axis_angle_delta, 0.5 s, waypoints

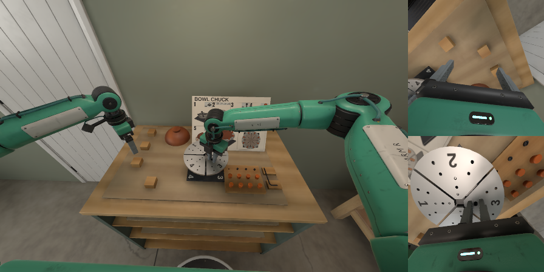R 539 -20 113, 0 1 -100, -58 -81 -1, 16. L 545 342 186, -1 0 -100, 70 71 0, 104. Base. Camera 139 5 604, 75 3 -66, 4 -100 0

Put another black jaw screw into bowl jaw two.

right position: 0.1 -1.8 1.8; rotation: -0.02 -0.02 1.00 12.7; gripper: 1.6
left position: 0.0 0.0 0.0; rotation: 0.94 0.32 -0.10 0.1
base: 0.0 0.0 0.0
